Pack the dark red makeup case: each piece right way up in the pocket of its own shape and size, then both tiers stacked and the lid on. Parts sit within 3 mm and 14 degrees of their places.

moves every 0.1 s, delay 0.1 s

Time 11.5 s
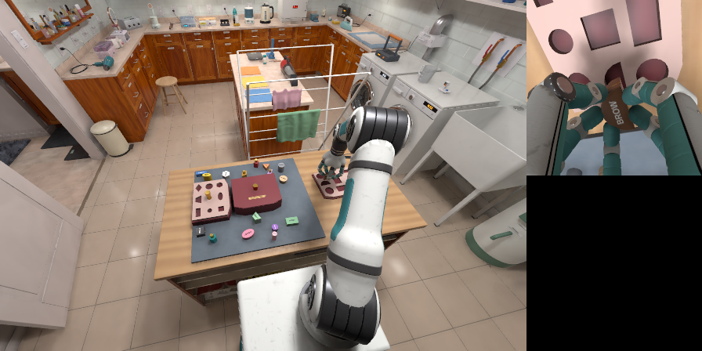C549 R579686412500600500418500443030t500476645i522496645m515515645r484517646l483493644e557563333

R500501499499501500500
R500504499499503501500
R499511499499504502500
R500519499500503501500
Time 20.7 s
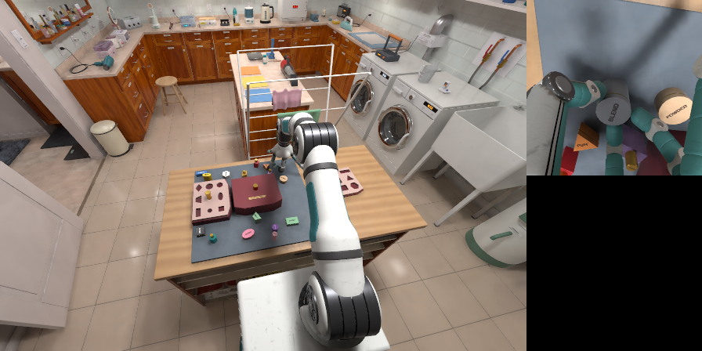C549 R523693436500600500441500419034t500475646i611464631m515520647r486520647l390465632e531581346

Rt500501500m499499500r501498499
Rt500506497i500499500m497496497r504495496l498499498
Rt500511494i497501503m494492495r507491494l501500501
Rt500512494i494502505m494492495r507490495l505501504
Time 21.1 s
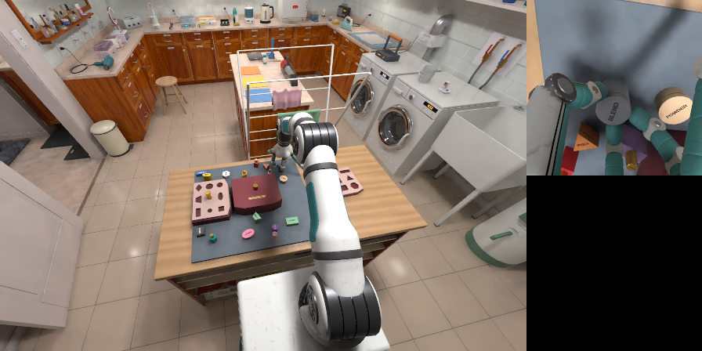C549 R523693436500600500441500419030t500476646i611464631m513518646r487518646l391465633e531581346

Rt500510495i493503506m495493496r506491496l506502505
Ri494502505l506502505
Ri494502505l506502504
Ri494502504r505491495
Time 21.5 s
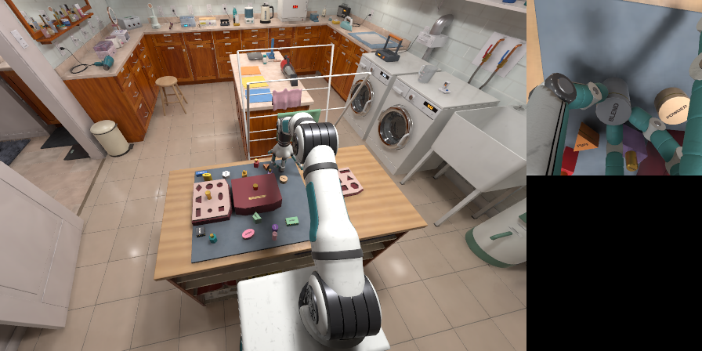C549 R523693436500600500441500419030t500476646i602467638m514518646r487518647l399467639e531581346

Ri496501502l503501502
R501494499i498500501l505502503
R501488499i496501502l506502503
R496475497i494502504l504502503
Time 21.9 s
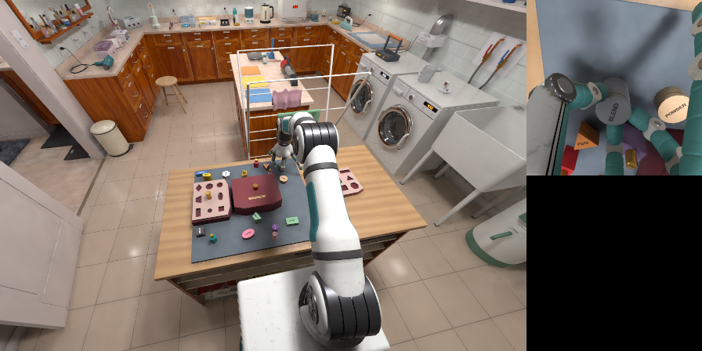C549 R523690436500600500441500419030t500476646i597468641m513518646r487518646l405469642e531580346

R489462494500499500500i495502503l504501502
R473460488500498500500i496501502l504501502
R458467482501496500500l501500500
R447480478500495500500i498501501l502501501
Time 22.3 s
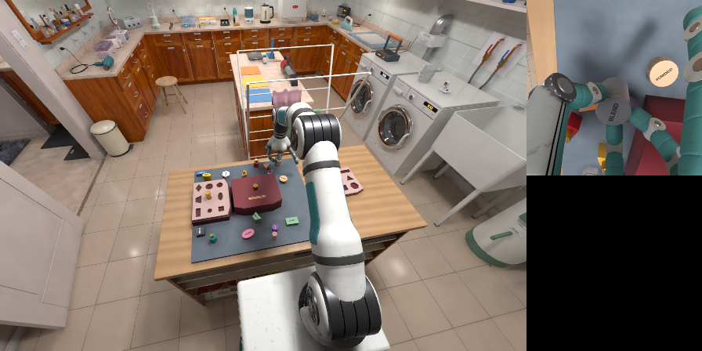C549 R512676431500600501444501417030t500476646i592470644m513518646r487518646l408470644e526569339

R442491476500495500500
R441499475500495500500i498501501m495494496l503501501
R442499475500494500500
R442498475500494501500
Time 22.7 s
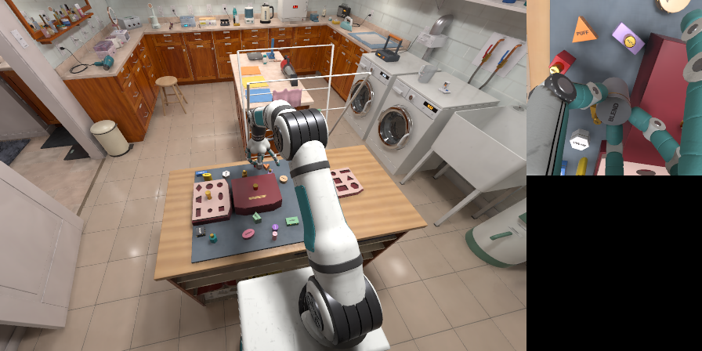C549 R483674420501600501452502412030t500476646i591471645m513518646r487518646l411471645e515565334

R442499475500494501500
R442499476501494501500i498500500m495494497
R441499476501495500500
R441499475500495500500
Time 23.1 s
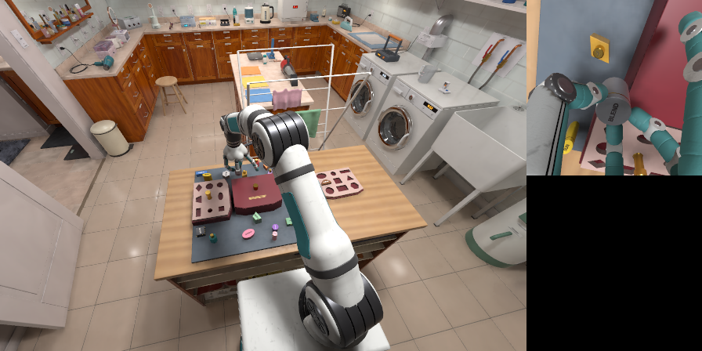C549 R457674410501600502459502409030t500476646i589471645m513518646r487518646l411471645e504565329

R442500475500494501500
R447499477500495501500
R453499479500496500500
R466504486501497501500t500510495
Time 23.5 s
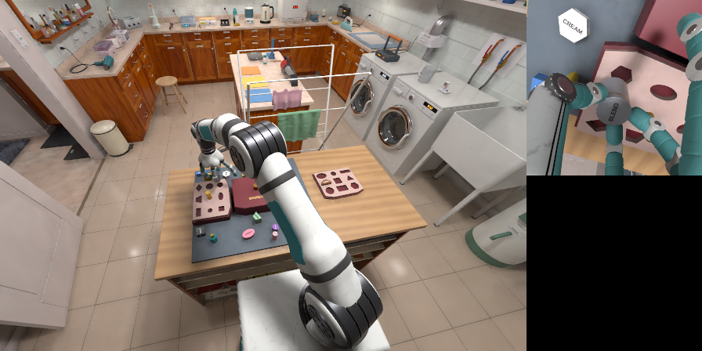C549 R437674402501600502465502406030t500476646i589471645m513518646r487518646l411471645e493570326

R482510492
R495513496
R500512498
R501508499
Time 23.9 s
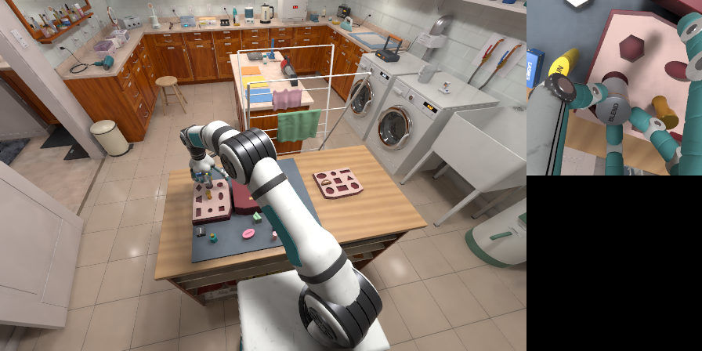C549 R432680400500600503466503406030t500476646i589471645m513518646r487518646l411471645e490573326

hold
hold
hold
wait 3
R502501500499500499500
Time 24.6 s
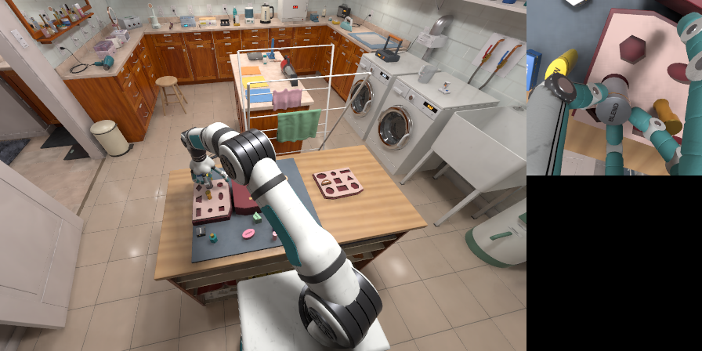C549 R432680400499600503466503406030t500476646i589471645m513518646r487518646l411471645e490573326

R502502500
R501502500
R501501499
R501502499
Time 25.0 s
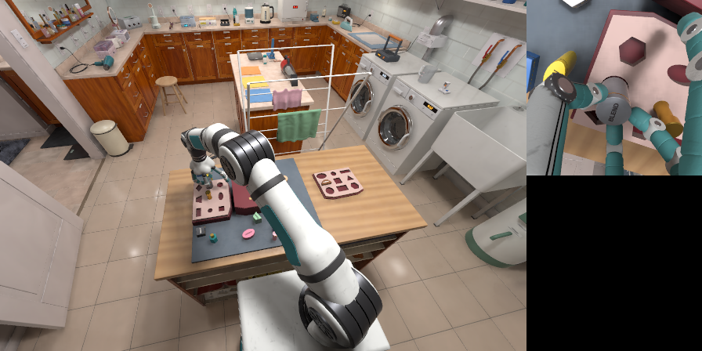C549 R432682400500600502466502406030t500476646i589471645m513518646r487518646l411471645e489575327

R501503499
R501504499
R502503499
R502503499
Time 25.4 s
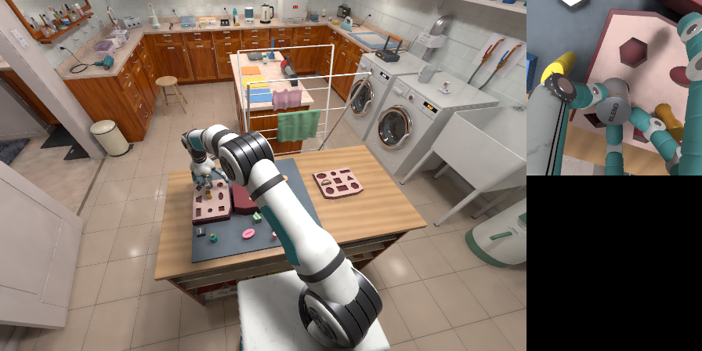C549 R432684400500600502467502406030t500476646i589471645m513518646r487518646l411471645e489576327

R501502499
hold
R501499499
hold
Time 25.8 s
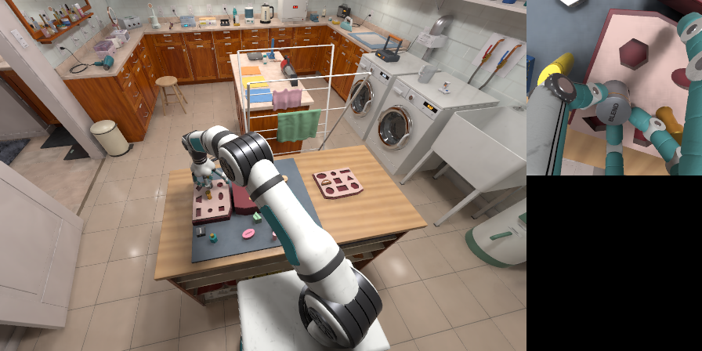C549 R432685400500600502466502406030t500476646i589471645m513518646r487518646l411471645e489576327

hold
Rt500506497m497496498r503494497
Rt500501500m499499500r500499500
Rt500499500m500501500r500501500
Rm501501500r500501500
Rt500500499
Rt500499500m501501500r499501500
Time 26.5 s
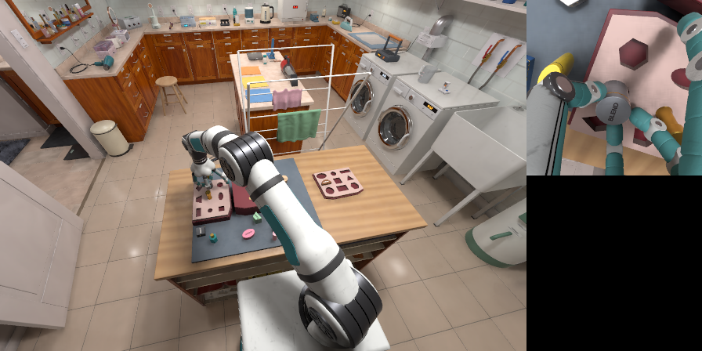C549 R432685400500600502466502406033t500474646i589471645m514519646r486520647l411471645e489576327

Rt500496500i503499499m502503500r497504500l497499499
Rm502503500
Ri507498496m502503500r497503500l493498496
Ri513496493l487496492
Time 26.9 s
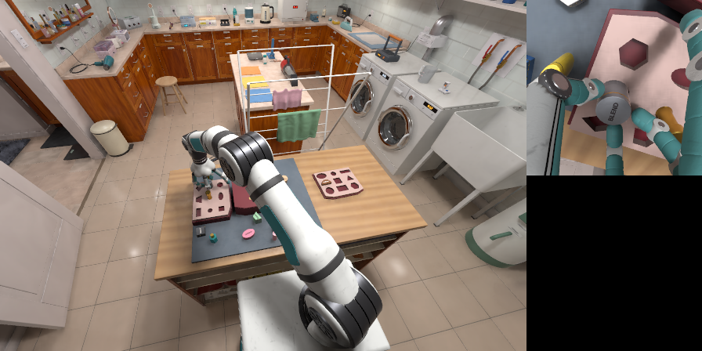C549 R432685400500600502466502406041t500471646i592470643m516522646r484523647l407470643e489576327

R501496499i513496492m501502500l487496492
R501490500i512496491l486495490
R505482501t500502500i511497491m498498500r502497499l489496491
R513470506500498500500t500505500m496495500r504494499
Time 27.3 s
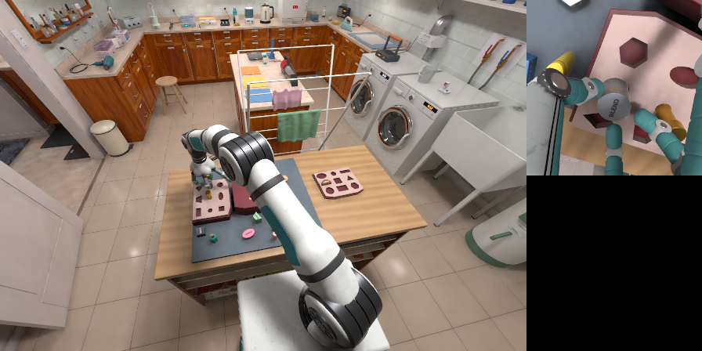C549 R432681400500600502467502406042t500471646i607465634m517523646r483523647l391464633e490574326

R526467512500496500500t500509501m494492501r503496500
R541477521499493500500t500509500m497496500r503496500
R552490528499492500500t500504500m497496500r503497500
R557497531499491500500t500503500m498497500r503496500
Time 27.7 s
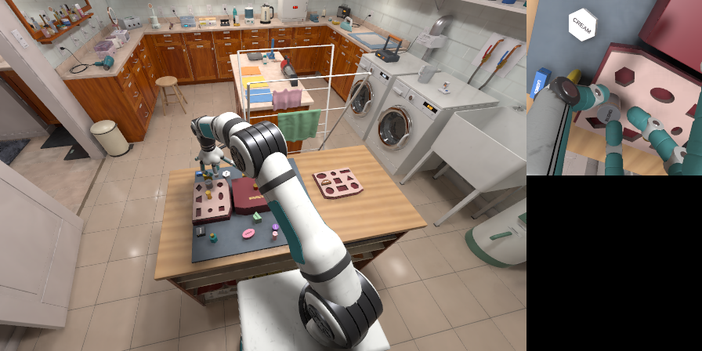C549 R451672411500600501477501403026t500480646i612464630m512517647r487518647l387463629e498569329

R557498530499491500500t500503499m498497499r501498499
R553498528499491500500t500501500m499499500r500499500
R544498523500493500500r501499500
R529499514500496500500
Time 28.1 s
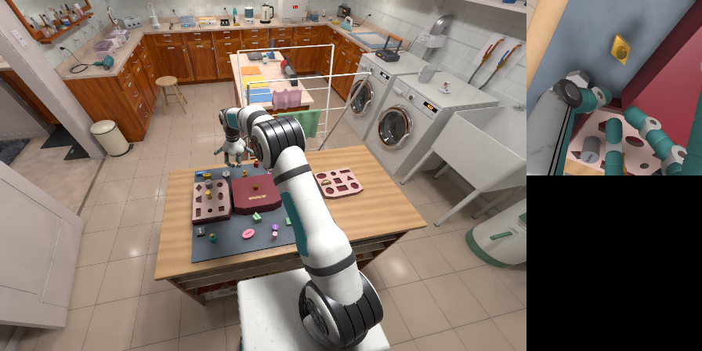C549 R470671421500600500488500401022t500481646i612464630m511515647r488516646l387463629e508569334

R515500506500498499500
hold
hold
R501498499
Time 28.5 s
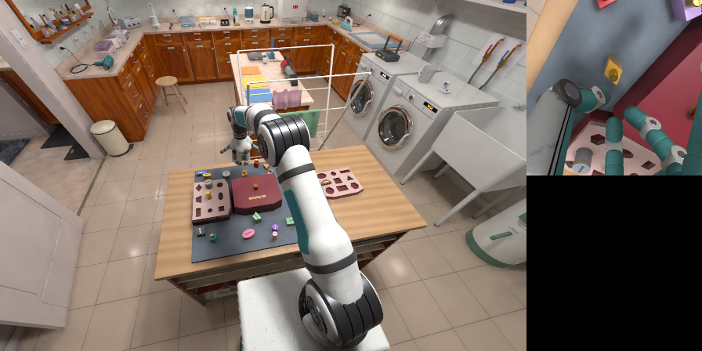C549 R473672423500600500490500401022t500481646i612464630m511515647r489515646l387463629e509570335

hold
hold
R501501500500502501500
R501504500500505501500
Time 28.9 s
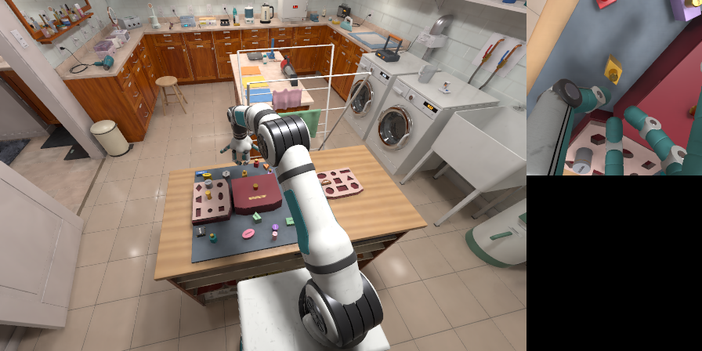C549 R473672423500600500487500401022t500481646i612464630m511515647r489515646l387463629e509570335

R501512500500508500500
R501520501501510500500
R501527500501507500500
R501531499500503500500
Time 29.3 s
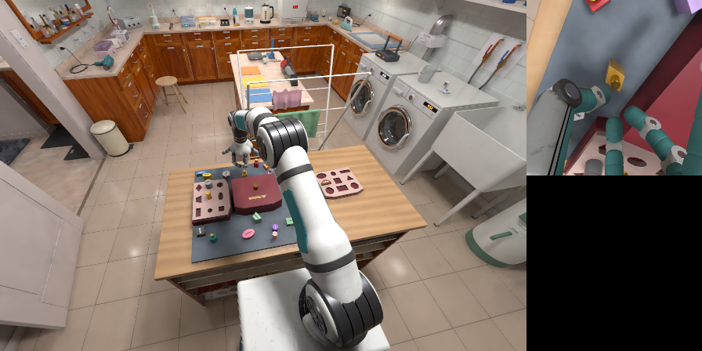C549 R473682423500600500476500403022t500481646i612464630m511515647r489515646l387463629e508574337

R501529499
R501524499
R501514499
R501506499t500501500m499498499r501499500
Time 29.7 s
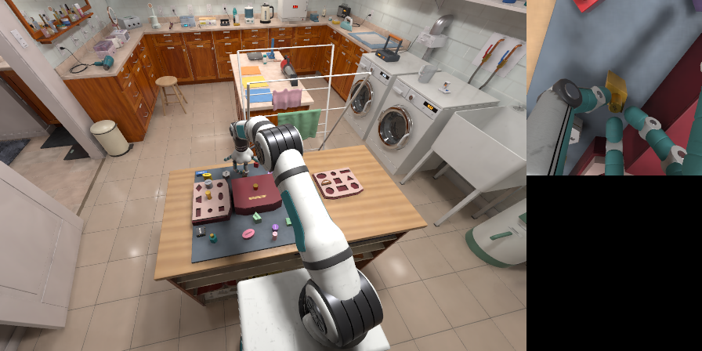C549 R473691423500600500476500403022t500481647i612464630m511515647r489515646l387463629e507579340

Rt500505500m497495500r503496500
R502500499
Rt500505500m497496500r503496500
Rt500505500m496495499r503496500
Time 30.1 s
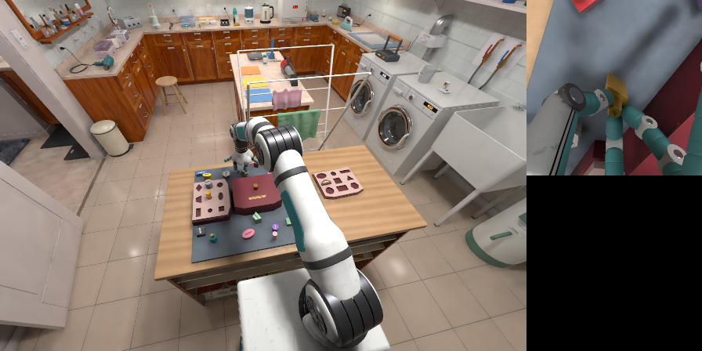C549 R473691423500600500476500403012t500486647i612464630m508512647r492512647l387463629e507580340

R501499499t500500499m499499499r503496500
Rt500503498m498496498r502497498
Rt500509494i496501503m494492494r505493494l502501502
Rt500513493i494502505m493491494r505492494l506502505
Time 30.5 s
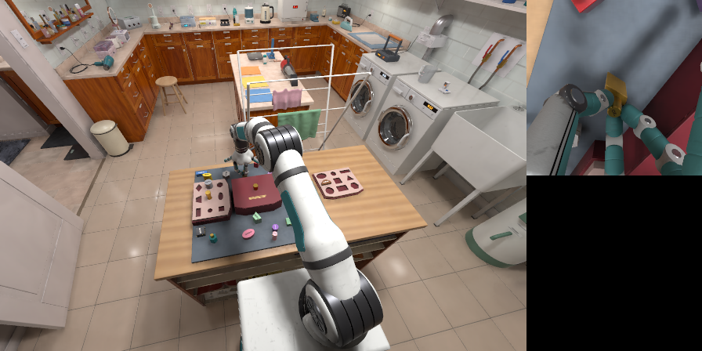C549 R473691423500600500476500403010t500486647i612464630m508510647r493510646l387463629e507580340

Ri494502505r505493495l507502506
Ri494502505l506502505
Ri494502505m494491494l506502505
Ri494502504l506502505
